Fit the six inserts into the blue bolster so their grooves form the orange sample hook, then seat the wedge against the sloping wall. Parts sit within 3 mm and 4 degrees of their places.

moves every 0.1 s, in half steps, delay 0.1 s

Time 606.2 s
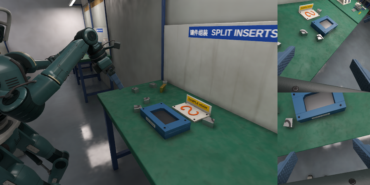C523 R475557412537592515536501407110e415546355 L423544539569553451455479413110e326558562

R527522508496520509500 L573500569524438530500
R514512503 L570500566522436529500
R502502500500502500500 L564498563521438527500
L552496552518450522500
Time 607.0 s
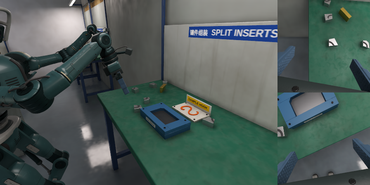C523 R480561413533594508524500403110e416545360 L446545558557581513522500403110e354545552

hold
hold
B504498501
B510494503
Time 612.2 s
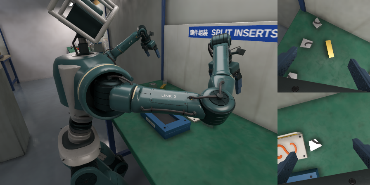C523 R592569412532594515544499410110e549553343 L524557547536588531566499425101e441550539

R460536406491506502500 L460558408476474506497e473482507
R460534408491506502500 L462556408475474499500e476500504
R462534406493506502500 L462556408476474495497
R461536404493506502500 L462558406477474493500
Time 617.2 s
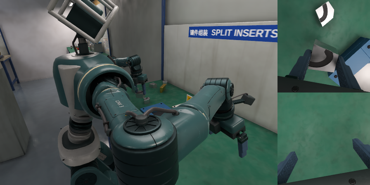C523 R568591354532594513538500407110e500537290 L499600480515599503581490442048e446561537

L591496493519572485500
L588496490520572487500
L575496484519570491500
L560498478519570497500
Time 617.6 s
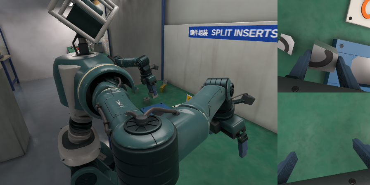C523 R568591354532594513538500407110e501537290 L519600478528596504537493407048e455560533

L546498471519570505500
L531500463518570511500
L514500456514570516500
L500502450513570520500
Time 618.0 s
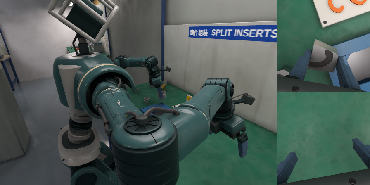C523 R568591354532594513538500407110e501537290 L530600471527596502483506402048e466557527

L487502442511572522500
L472502436511572522500
L463502433509568519500
L460502435505564518500
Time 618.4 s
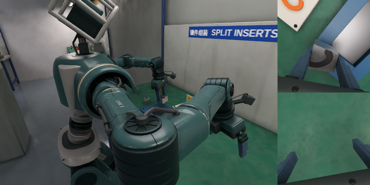C523 R568591354532594513538500407110e501537290 L526602457509600500428506431048e478555517

L465502448503550513500
L475500464502536509500
L487498480501520504500
hold
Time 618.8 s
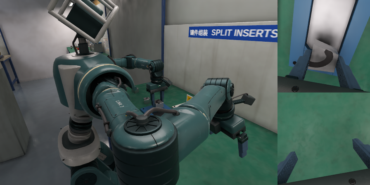C523 R568591354532594513538500408110e501537290 L519602447500600500409500458048e481555513

hold
hold
L498500493498500499500
L495504488
L495506488499502502500
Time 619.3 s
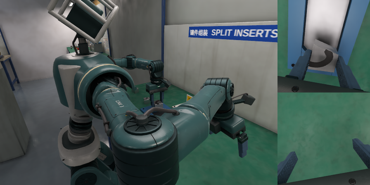C523 R568591354532594513538500408110e501537290 L519603445500600499408500461048e482555512

L498508493
L499522498500502500500
L498534499
L496532501
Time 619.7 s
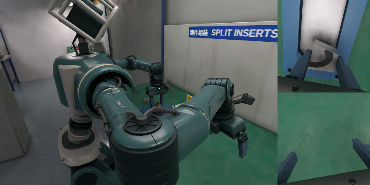C523 R568591354532594513538500408110e501537290 L518606444500600499408499462048e482557511

L493524502
L491514504
L491506504
L494504500
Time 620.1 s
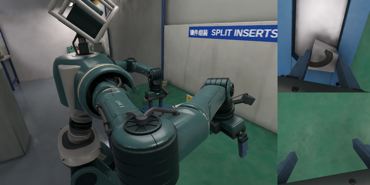C523 R568591354532594513538500408110e501537290 L517612444500600499408499462048e481560512

L498504499
L498502499
hold
hold
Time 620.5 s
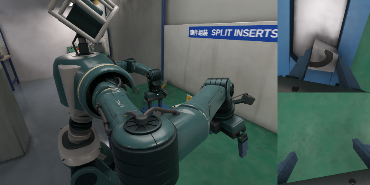C523 R568591354532594513538500408110e500537290 L516613445500600499408500462048e481561512

R509502527500482500497 L498498499
R519504557500462500491 L500500500500500500514
R529508581498448499500 L500500500499500502510
R534508595496438499495 L500494500500500500505
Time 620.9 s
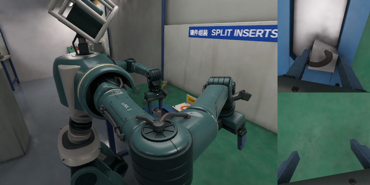C523 R570592362529594519555500417101e506541292 L516613444500600499408500462059e481561512

R534508599492436498500 L499470502500498500500
R536508600491436495495 L498442506498490499506
R536508600490436493500e582546584 L493426523495474495500
R536508600488436492494 L489426545493460490505
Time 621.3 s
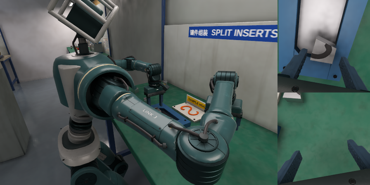C523 R579594387519595525591493459091e530557311 L516602447502600497412500453064e479556515

R534508599490434493500 L486452571491456487500
R534510599495432496494 L486480594494456484505
R533516597499430502500 L485492604499458481500
R529526596502426507496 L485494606502456480505
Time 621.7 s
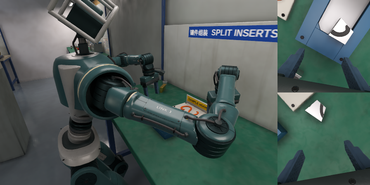C523 R586596406509596527599490503079e541562327 L513596463514599496430506429074e467554526

R521542581505428512500 L484494608503456482500e402490551
R514550562506434516497 L480494607502456484505
R509548540504448514500 L475494605503456488500
R506538524504466509500 L467494601504456493505
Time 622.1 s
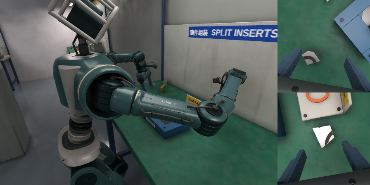C523 R590605423484595528585498553072e548565350 L509594487527596504459515410084e445552538

R504522509501482504500 L459494601501454496500
L454494597499456498505
L447496593494456498500
L440496589492458500505
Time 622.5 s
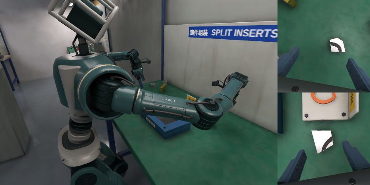C523 R591609425478594526578500563072e549565358 L500593509526596514492516402094e425551542

L436496586490458497500
L433494583489458495505
L429494576490462493500
L427496573492462492504
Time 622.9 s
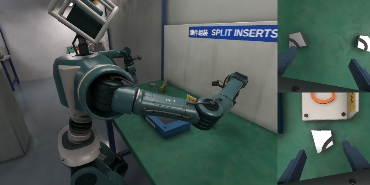C523 R591609425478594527578500562072e549565358 L484592530525596514528507404104e396548538

L435496569494464490500
L443496563497470489500
L456496546498478491500
L471498529500484494500
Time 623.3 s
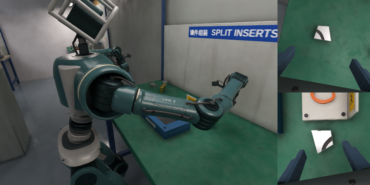C523 R591609425479594527578500562072e549565358 L472591543528594517548501412108e382544532

L485500517
L496500505500498500500
L500500500
hold
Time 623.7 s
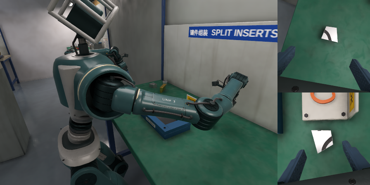C523 R591609425479594527578500562072e549565358 L469591545529594518553500415108e378543529

R499504502500500500497 L500500500
R493522509
R489542516500500500489
R489544516
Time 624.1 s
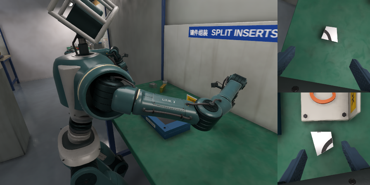C523 R590612426478594526578500562065e549566358 L469591545529594518553500415108e378543529

R490538512
R494522507
hold
hold
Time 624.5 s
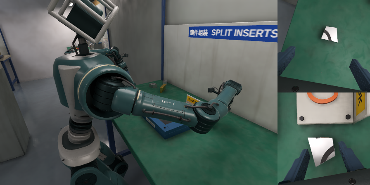C523 R588619428479594527578500562058e548570360 L469591545529594518553500415108e378543529

R501500498500500500460
R501500498500500500460
R500500500500500500460
R500500500500500500460
R500500500500500500490
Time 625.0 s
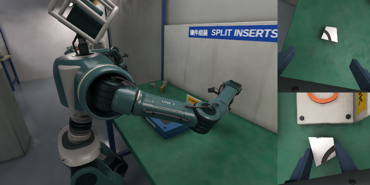C523 R588619428479594527578500562044e548570360 L469591545529594518553500415108e378543529

R500500500500500500490
R500500500500500500490
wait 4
R498466501500502500500
R493432502500504500500
R480406505501506496500
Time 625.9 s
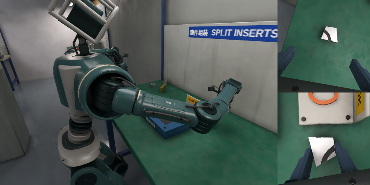C523 R588612428479594527579500561044e548567358 L469591545529594518553500415108e378543529

R461406506500510492500
R436432507498514485500
R412462510497516482500
R401478512498514485500
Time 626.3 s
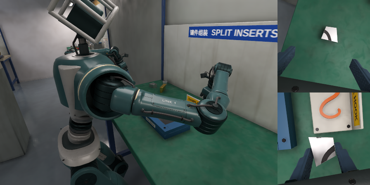C523 R577598430490596527584494554044e549564351 L469591545529594518553500415108e378543529

R399480513499512487500
R397480512500512494500
R394480514501510502500
R392482513504506509500
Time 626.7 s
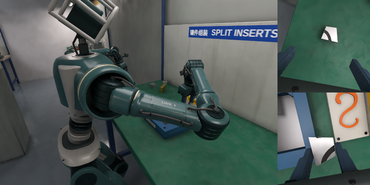C523 R554594432500596526588487546044e547564346 L469591545529594518553500415108e378543529

R392482513506504516500
R401482514505504518500
R411482512503504518500
R433486508504502514500
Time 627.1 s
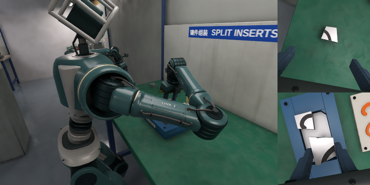C523 R532591434491595529591496542044e547566348 L469591545529594518553500415108e378543529

R457490506504500509500
R478494504
hold
hold
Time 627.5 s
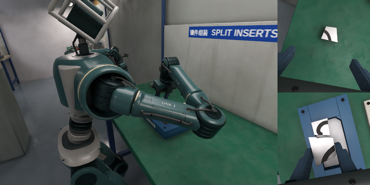C523 R523590435486594531591500542044e548567351 L469591545529594518553500415108e378543529

hold
R500522500
R500548500
R500558500
R500554500
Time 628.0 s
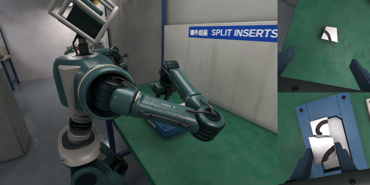C523 R523595436486594531591500542044e547570350 L469591545529594518553500415108e378543529

R498548499
R498544499
R498532499
R494522500
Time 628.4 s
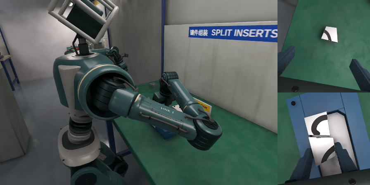C523 R523608436486594531591500542044e544576347 L469591545529594518553500415108e378543529

R491512502
R489506503
R493506502
R496506501
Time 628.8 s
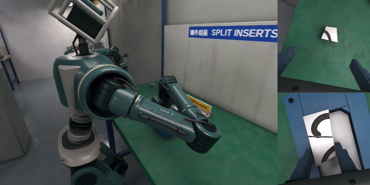C523 R522611436486594531591500541044e543578347 L469591546529594518553500415108e378543529

hold
hold
R498500499 L518504526501500498496
R500500500500500500514 L537506554503500497489
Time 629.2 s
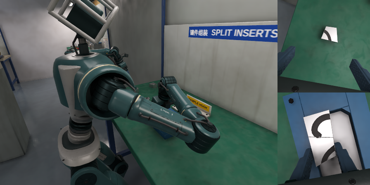C523 R522611436486594531591500541044e543578347 L470591546529594518553500415108e378543529

R500500500500500500510 L548508574503500497500
R501496498500500500506 L555508584504498495492
R503470497500504500500 L559508587504498495500
R508442494500512500507 L558508589505500495492
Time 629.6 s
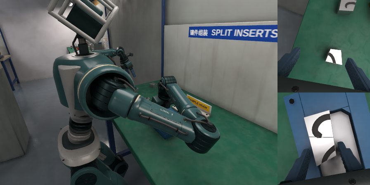C523 R522610436486594532591500541055e543578347 L481593563532593520554499416090e388546534

R525430478499528498500 L558508589505500495500e564512524
R545436459495544495507 L557508587506500493493e569508521
R568460442495554488500 L554510582506500493500
R586484433492554485506 L548516574505500495497
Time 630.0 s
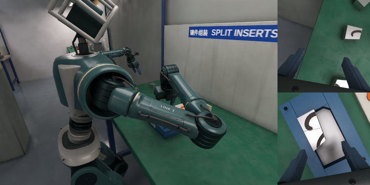C523 R531596428501595532599496511069e545569340 L495596584536590522553499415075e406550540

R592494426490554485500 L538516556
R589496421488556484507 L526516539503500497500
R581494413489556487500 L513508520
R568492407492552492507 L502502507
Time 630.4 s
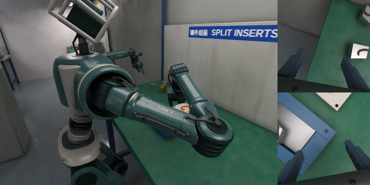C523 R551594410522595520594484469082e541563327 L502599593538589524553500415072e415552542

R555494401497552497500
R544496396502550501507
R532494395508546502500
R524494394512544503506
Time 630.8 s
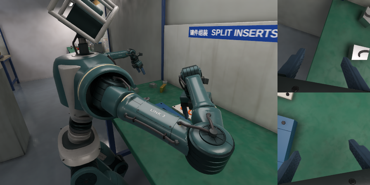C523 R561593388528595511576485436096e529557310 L502599593538589524553500415072e415552542

R520494393513544504500
R519492395515542504506
R518492399514540502500
R516494413513534499500
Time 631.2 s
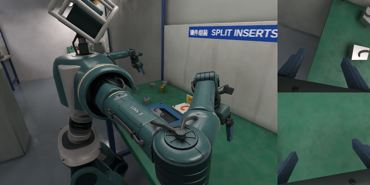C523 R565592367529595513554495416108e514547297 L502599593538589524553500415072e415552542

R513496433511528499500
R509498455506518500500
R504498478502508501500
R502500494
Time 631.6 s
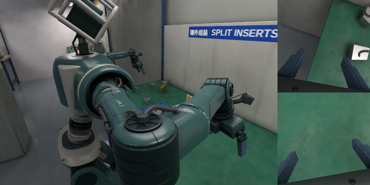C523 R568591354532594514538501408108e501537291 L502599593538589524553500415072e415552542

hold
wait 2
B498503496
B495509488
B492515480
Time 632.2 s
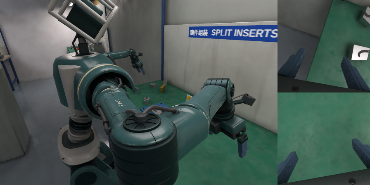C523 R567591353531594513537501407108e497537290 L503599593538589524553500415072e416552543

B490520472
B487525465
B485529460
R498498500 B484531456
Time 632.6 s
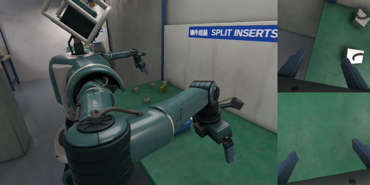C523 R552591348533594510529501404108e475537292 L511599592541589520544500410072e420552551

Re502510500 B483534452
B482535451
B482536450
B483534452
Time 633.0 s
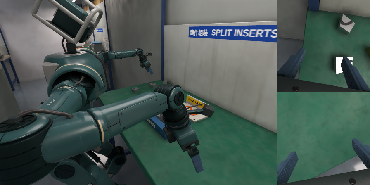C523 R531591342534594506516501401108e451538296 L522599590543589515532500405072e426552560

B483533455
B485530459
B487526464
B489521469
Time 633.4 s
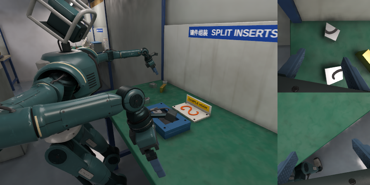C523 R508591340534594501502500400108e423538305 L533599587544589508519500402072e434552570

B491516476
B494511485
B498505494
hold
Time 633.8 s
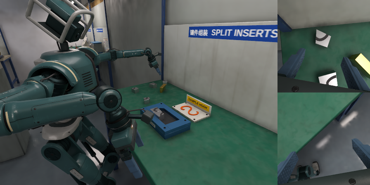C523 R496591339534594498494500400108e408538311 L540599584545589505511500401072e439552575

hold
hold
hold
hold
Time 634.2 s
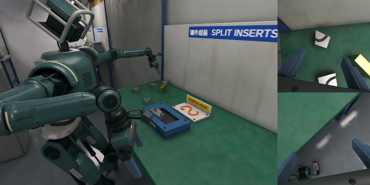C523 R496591339534594498494500400108e408538311 L540599583545589505511500401072e440552575

hold
L511520502
L519542507
L525550506
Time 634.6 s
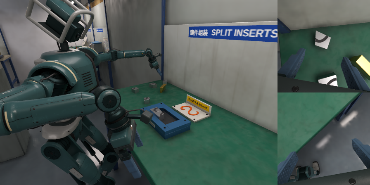C523 R496591339534594498494500400108e408538311 L542604584545589505511500401072e442554574

L523548506
L519540507
L515528505502498500500
L508514501
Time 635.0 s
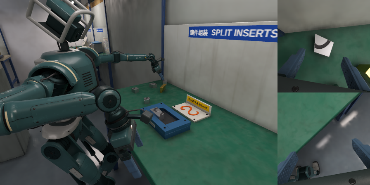C523 R496591339534594498494500400108e408538311 L547613585545589505512500401072e447557571

L502504500
hold
hold
L507522505500500500494
L514542508500500500487
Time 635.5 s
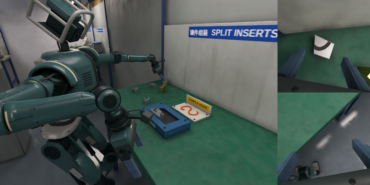C523 R496591339534594498494500400108e408538311 L547613585545589506512500401072e448557571

L517546507
L517534503
L510520500
hold
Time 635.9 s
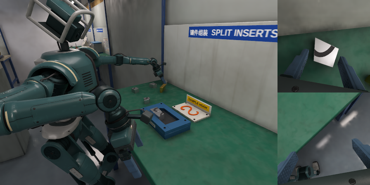C523 R496591339534594498494500400108e408538311 L550622586545589505512500401059e453561567

hold
L500500500500498500460
L500500502500498500460
L500500500500500500460
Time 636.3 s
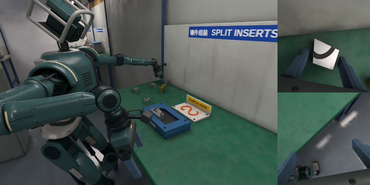C523 R496591339534594498494500400108e408538311 L551623586545589506513500401054e453561566

L500500500500500500460
L500500500500500500490
L500500500500500500490
L500500500500500500490
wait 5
L498466498
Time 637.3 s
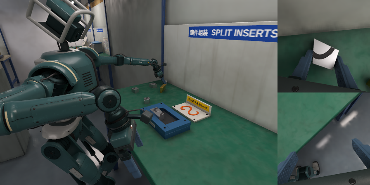C523 R496591339534594498494500400108e408538311 L551623587545589506513500401043e454561566

L495432495500496500500
L494404489500492498500
L486400478500488498500
L472422454500486498500
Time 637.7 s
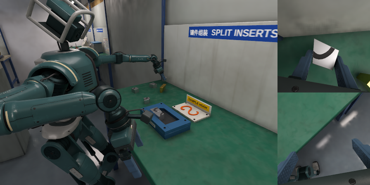C523 R496591339534594498494500400108e408538311 L550611585544589507516500401043e451557569

L457448430500484498500
L447474416498484498500
L444492410498486500500
L443502408498488500500
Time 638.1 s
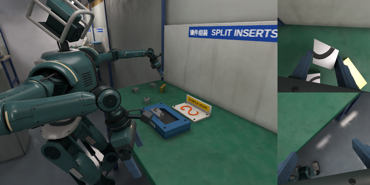C523 R496591339534594498494500400108e408538311 L541599572544589513527500404043e441552574

L443502408498488500500
L443500408498488500500
L443498406498488500500e500494500
L443498408500486500500
